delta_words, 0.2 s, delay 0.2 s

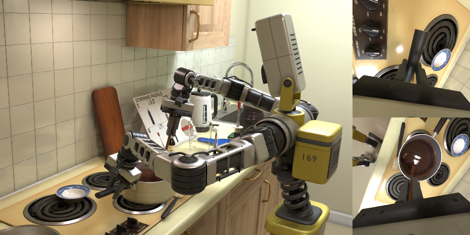R -2 432 1456, -20 98 -4, -96 -20 -20, 9. L -186 581 1247, -37 91 19, -77 -41 49, 23. Base. Camera 673, 1 25 97, 100 -4 0

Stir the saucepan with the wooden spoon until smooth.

R left 48 down 6 near 8 tipleft 4 close 9 L left 1 tipaway 0 close 6 B500500500
